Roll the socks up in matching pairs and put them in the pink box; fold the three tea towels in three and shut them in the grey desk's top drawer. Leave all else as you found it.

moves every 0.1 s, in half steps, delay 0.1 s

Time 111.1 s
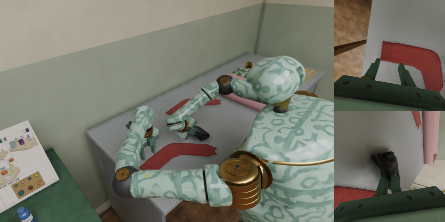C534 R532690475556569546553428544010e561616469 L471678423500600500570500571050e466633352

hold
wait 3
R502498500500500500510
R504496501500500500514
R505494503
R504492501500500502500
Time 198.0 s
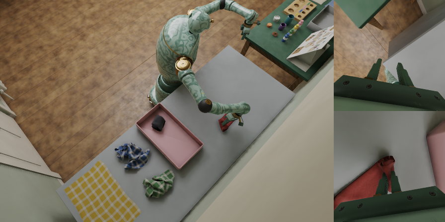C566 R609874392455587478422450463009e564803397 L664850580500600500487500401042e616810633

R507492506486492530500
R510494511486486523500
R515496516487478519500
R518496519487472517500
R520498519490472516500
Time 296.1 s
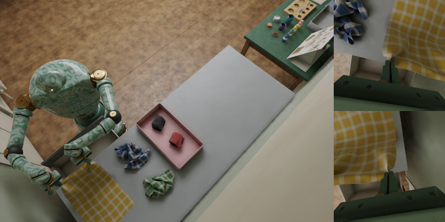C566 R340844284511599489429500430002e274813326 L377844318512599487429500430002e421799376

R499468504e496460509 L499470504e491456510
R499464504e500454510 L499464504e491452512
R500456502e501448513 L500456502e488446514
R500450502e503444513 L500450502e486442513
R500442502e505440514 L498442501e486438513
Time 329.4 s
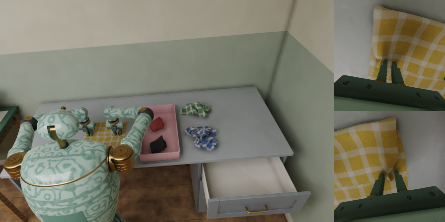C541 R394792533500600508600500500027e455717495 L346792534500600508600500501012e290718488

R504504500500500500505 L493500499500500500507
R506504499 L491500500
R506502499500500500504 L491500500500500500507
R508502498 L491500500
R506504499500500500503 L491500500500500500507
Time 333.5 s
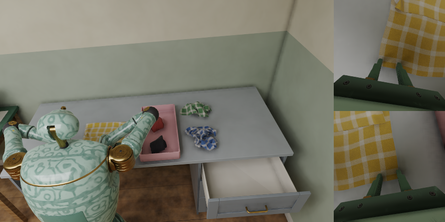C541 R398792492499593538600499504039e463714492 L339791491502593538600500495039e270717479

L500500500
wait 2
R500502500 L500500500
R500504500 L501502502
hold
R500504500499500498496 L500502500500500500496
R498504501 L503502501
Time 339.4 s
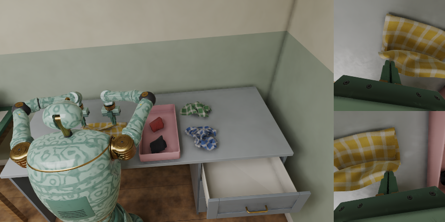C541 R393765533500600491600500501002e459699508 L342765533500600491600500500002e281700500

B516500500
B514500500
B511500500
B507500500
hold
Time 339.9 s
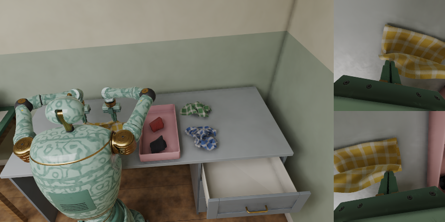C541 R392766541500600491600500501002e459699516 L342765540500600491600500500002e280700508

hold
hold
hold
hold
hold
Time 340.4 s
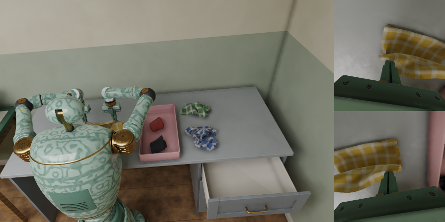C541 R392766541500600491600500501002e458699517 L342765540500600491600500500002e280700509

hold
hold
R503508510489500501500 L496508511489500501500
R504516522479502499500 L494516523479500499500
R506522530475502499500 L492522533475500499500
R504522530475502499500 L492524533475500499500
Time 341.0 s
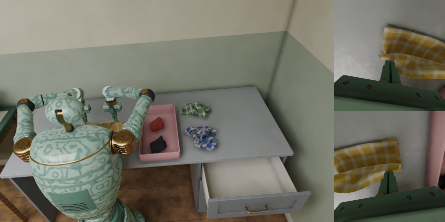C541 R393767543500599484600500501002e456701518 L341767542500599484600500500002e283702510

R504528530475500499500 L495530530476500501500
R502538530478500500500 L496540529478500500500
R500546531479500499500 L497546530480500501500
R498544528482500500500 L499544530482500500500
R497540521487500500500e453554504 L500540522487502500500e558554509
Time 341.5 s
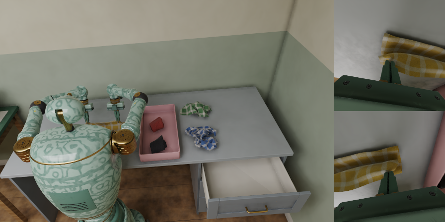C541 R393777552500592460600500500002e441713522 L340777552500592461600500500002e300714516

R498536514493500499500e467554501 L500538513494502501500e542554504
R499536512e472548498 L498536510496500502500e536548500
R500532509497500499500e473538496 L498532510496500502500e539538498
R500522504e481524498 L501522506e528524497
Re493510499 L501508502500500500500
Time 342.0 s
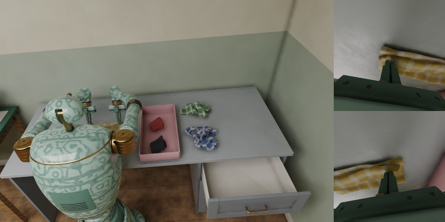C541 R393786555500589455600500500002e434723522 L340786556500589455600500500002e309724516

hold
hold
hold
hold
R500476500500502500500 L499476498
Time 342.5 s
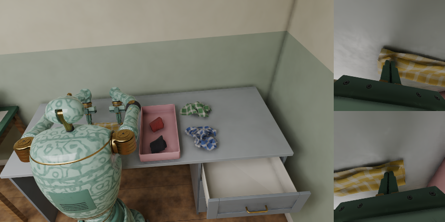C541 R393787556500589455600500500002e433724522 L340787556500589454600500500002e310725516

R501452497 L501454497
R502446495 L502446495
R500456491 L502454490
R501474493 L499472494
hold
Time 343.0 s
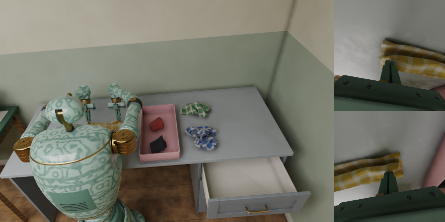C541 R393777555500589455600500500002e437718522 L340777555500589455600500500002e306718517

L501500497
hold
R499498498
hold
hold
R499498498
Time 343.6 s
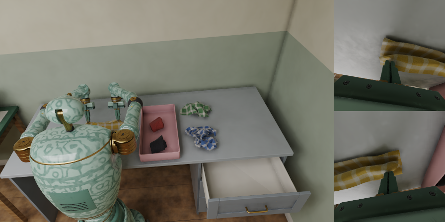C541 R393776555500589455600500500002e437718522 L340777555500589454600500500002e306718517

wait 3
R503498501500500500540 L496498502500500500540
R506496504503500501540 L493494504503500501540
R505486506513500500525 L494486505512500501534
R502476508522500500500 L497476508522500500500
R500468509529500499500 L498468510529500499500
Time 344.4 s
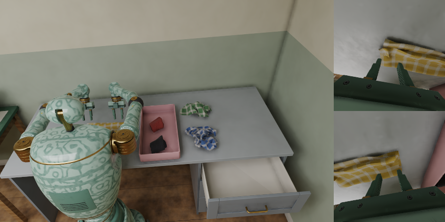C541 R394776556500591458600500500044e439717522 L339776556499590457600500500044e304717516

R500472509527500500500 L500470509529498499500
R500482504518500500500 L500480504518498500500
R500492500 L500492500506500499500
hold
hold
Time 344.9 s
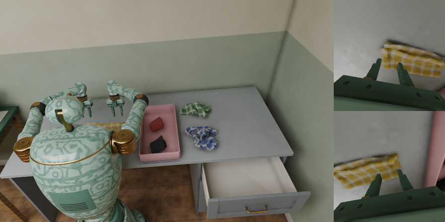C541 R394770557500597475600500500044e447713521 L339770557500597475600500500044e294713515

hold
hold
hold
L501500497
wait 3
R499516494514498502497 L496516488514498502497
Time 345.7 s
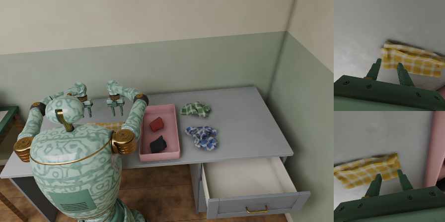C541 R394770557500597474600500500044e447713521 L339770557500597474600500500044e294713515

R498534487530498501496 L492532479530498501500
R497540481536496500500 L491538473537498502497
R497538481538496501500 L492536475538496501497
R498538483538496501500 L492538475538496499500
R498538483534496501500 L492538475533498499500
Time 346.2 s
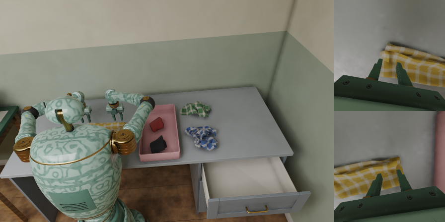C541 R393779554500600501600500502040e456716519 L337779552499600501600501503038e281717510

R496536488521498503500 L496536482521500501500
R499536494508500503497 L499534494509500500500
R502536499 L502534499
R502532499 L500532500
R499520498 L499520498
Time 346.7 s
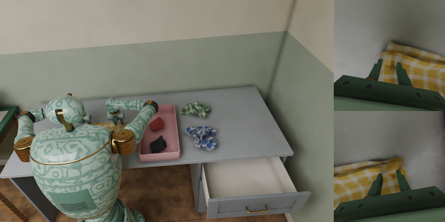C541 R393789552499599514600501503037e460723517 L336789550499599514600500503038e274724506

L499506498
hold
hold
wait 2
R504500496 L502504495
R509502491500500500493 L502506490500500500492
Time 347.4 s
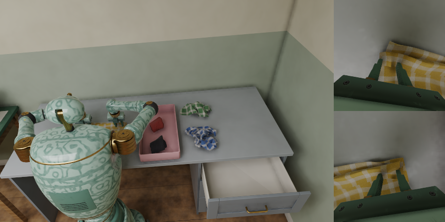C541 R393790552499599514600501503037e460724517 L336790550499599514600500503038e274724506

R507502492
hold
L499500498
R499500498500500500493 L499500498500500500493
hold
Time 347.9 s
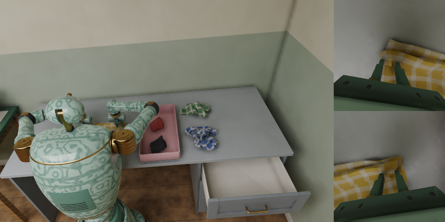C541 R394791551499599514600501503023e461724516 L336791548499599514600500503023e274725506

hold
R500498500
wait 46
R499500498502500499492 L500498500500500500492
hold
hold
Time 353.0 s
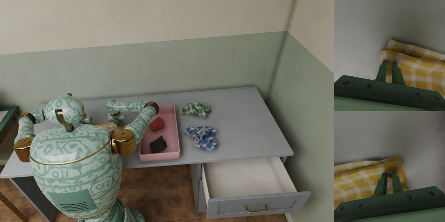C541 R394791551499599514600500503015e461724516 L336791548499599514600500503015e274725506

R502498499
R502498499500500500494 L501500497500500500494
hold
R500498500500500500497 L499500498500500500497
hold
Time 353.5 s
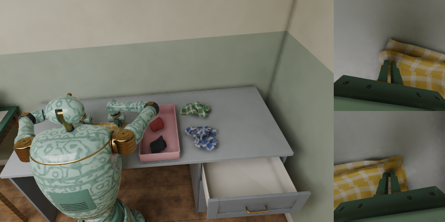C541 R394791551499599514600501503003e461724517 L337791548500599514600500503003e274725506

R504500500499500498505 L496500500501500502505
hold
hold
hold
R502500499500500500495 L497498499500498500495
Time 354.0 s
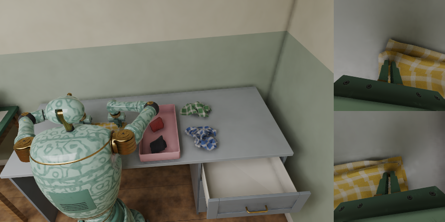C541 R394791551499599514600500503008e461724516 L337791548500599514600500503007e274725506

hold
R504500500
L494500501
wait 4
R506486499 L495486498
R506470499 L495470498
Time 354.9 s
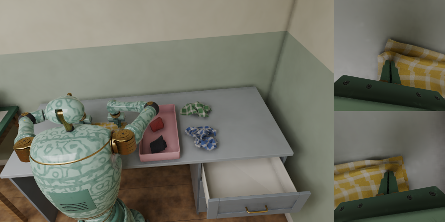C541 R393791551498599514600502503002e461724516 L337791548501599514600499503002e274725506

R505462497 L495462498
R507464496 L494462496
R507464496 L495464498
R506466499 L495464498
R506478499 L495476498
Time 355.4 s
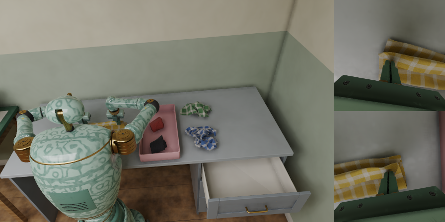C541 R393781550498599514600502503002e462718517 L337782548501599514600499503002e273719506

hold
R506498499 L496498500499500503500
hold
hold
R506484495491500496500 L494484496490500503500
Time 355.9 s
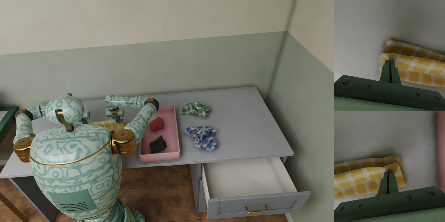C541 R394779550498599514600501504002e462717517 L337780548500599514600499503002e273718506

R504468491482500496500 L495468494481500503500
R505460488478502496500 L496458493477500503500
R504462485475502495500 L500458491477500503500
R504460476473502496500 L498458483474500502500
R506458468471502496500 L497458472472502503500
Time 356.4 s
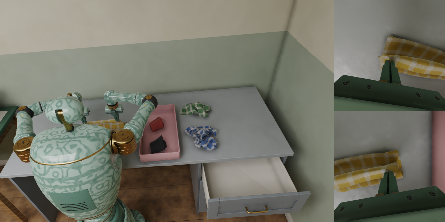C541 R393773548500600499600500503002e460712518 L337773546500600499600500503002e276713508

R507460461470502497500 L498458465471502501500
R507460461470502497500 L498458465471502501500
R505464466474502497500 L498464470474502502500
R504470469479502497500 L497468472477502503500
R505474470479500497500 L498472474479502502500
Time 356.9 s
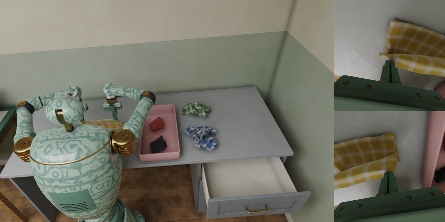C541 R394762538500596473600500501002e458704518 L338762538500596474600500501002e280704509

R506474472480500496500 L499474476480502501500
R504482482487500497500 L496482484487502502500
L496492493
hold
hold
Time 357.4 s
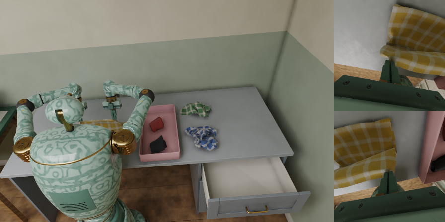C541 R394758534501593463600500501002e457702518 L338758534500593463600500500002e281702510

hold
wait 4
R503500496500486504500 L496498497500514496500
R502498495500472509500 L497498495500528491500
R502498495499464512500 L499498494500536487500
R502500495500464513500 L500500496500536487500
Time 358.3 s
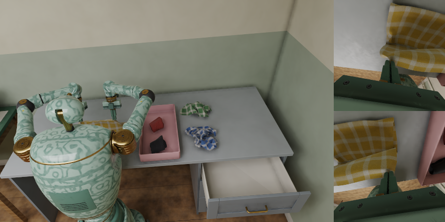C541 R394758534501593463599503510002e457703518 L338758533500593463600497491002e281703510

R502500495500464513500 L500500496500536487500
R499498494500464513500 L500498496500536487500
R499498494498464514500 L499498494500536487500
R499500494500464513500 L499498494500536487500
R502500495500464513500 L502498495500536487500
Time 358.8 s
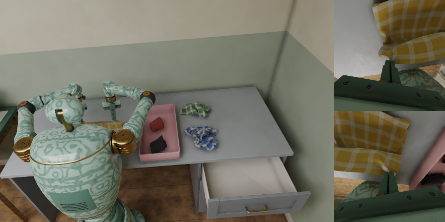C541 R394757533500593463590515540002e458707518 L338757532500593463591484461002e280706510

R502500495499464512500e499522503 L502498495500536487500e500522500
R500498496500464513500 L500498496500538487500
R499500494500464513500 L500500496500538487500
R501498493500464513500 L502498495502536486500
R501498493500462513500 L501498493502536486500
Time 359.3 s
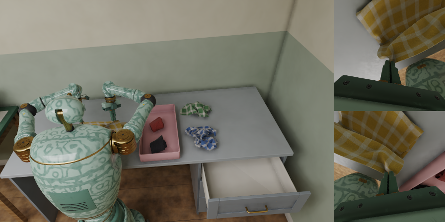C541 R393757532500593463571526565002e458711518 L339757532500593463572474435002e280711510

R499498494500462513500 L501498493500536487500
R499500494497464513500 L502498495500536487500
R500500496497464513500 L502498495500536487500
R500500496500468513500 L502498495500534487500
R500498496500478509500 L500500496500522491500
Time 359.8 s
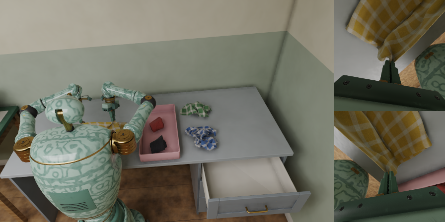C541 R393757530501593463543533584002e457715519 L340757530500593464544467416002e280714510

R501498497
hold
hold
hold
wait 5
R499512516501496502500 L499510516499506498500
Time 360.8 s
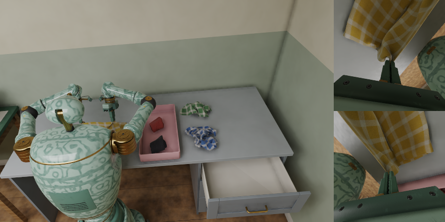C541 R393757530500593463534535587002e457716519 L340757530500593463535466413002e280715510

R497524535502490504500 L500522536498512496500e522508509
R496530542500488504500 L500530545497516495500e529508512
R496530542500488504500 L500530545500516496500e528512511
R499532538500490504500 L500530540502514495500
R500532536502490504500 L501532538502512495500
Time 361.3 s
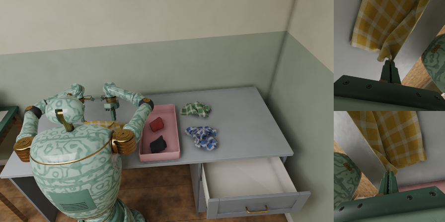C541 R392763538500593462526536589002e453720520 L340763538500592462525463411002e285718512

R500534536502490504500e476534501 L500534536501510497500
R500534536502490504500 L500534536501510497500
R500534536502492504500 L500534536501510497500
R499532534502492504500 L499534534503510496500
R499534530502492504500 L499534530503508496500
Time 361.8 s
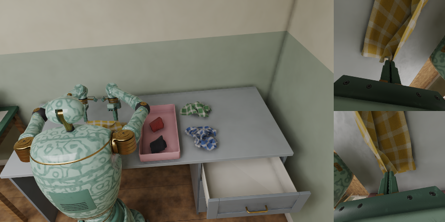C541 R392772549500593462517537591002e445729520 L340772549499592461515462409002e295725514

R500536527501494502500 L498534528501506497500
R500534527501496502500 L498534528502506499500
R499532525501496502500 L500534527502506499500
R499532525503496501500 L499534525
R500532522503496501500 L500532522501504497500
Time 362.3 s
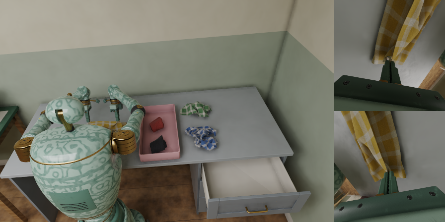C541 R392781556499593462512538592002e437734520 L340781556499592462509462408002e304730515

R500520513 L499522516502504499500
hold
R500500500
hold
hold
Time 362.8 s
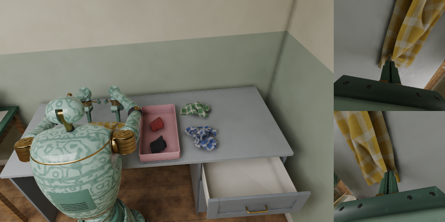C541 R392785558500593463511537592002e434735520 L340785559499593463507463407002e308731515

hold
R505502502 L505502502
R509506504 L507508505502502499500
R512510505503500501500 L511512508
R512510505 L509512509504502500500
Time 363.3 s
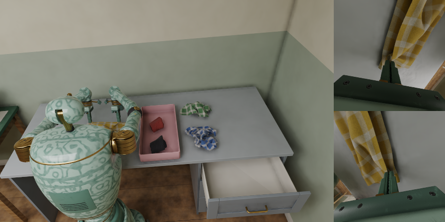C541 R392786559499593463511537592002e434735519 L341786560499593463507463407002e310732515

R512510505504500500500 L511510508
R510510506 L509508509504502500500
R506506504 L505506506
hold
hold
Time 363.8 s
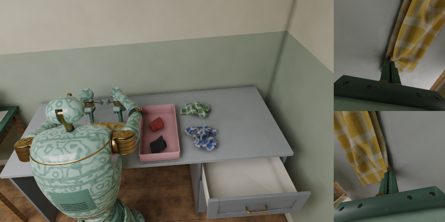C541 R395788561499594465511535593002e435737519 L343788562499594465506465406002e315732515

hold
R502498504500502500528 L499498503503500501528
R501496506502504499533 L498496505503498501533
R499488503507510496500 L497486504506490504500
R500478496513518494506 L500476496512482505506
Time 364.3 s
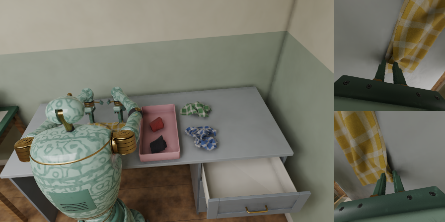C541 R395788561499594466512534593034e435737519 L343788563499594466506466406034e314732515

R504472489514522493500 L497472490514478506500
R504472489514524493500e540498495 L496474488514476506500
R504476491513528494500e533498495 L498476492512472505500
R503480492509532496500 L496478493509468504500
R503482492506536495500 L496480493509464504500
